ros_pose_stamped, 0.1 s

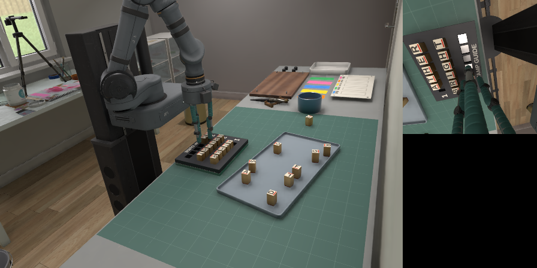R 271 21 58, 1 0 -100, -88 -47 0, 37. Base. Camera 791 -808 546, -48 76 -44, 87 48 -11
pose: {position: {x: 0.2706, y: 0.0209, z: 0.0578}, orientation: {x: -0.858, y: 0.514, z: -0.004, w: 0.000}}
gripper: {position: 0.0368}
base: {forward: 0.0000, left: 0.0000, turn_left: 0.000}

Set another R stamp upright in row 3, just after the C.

pose: {position: {x: 0.2939, y: 0.0252, z: 0.0718}, orientation: {x: -0.860, y: 0.511, z: -0.003, w: -0.001}}
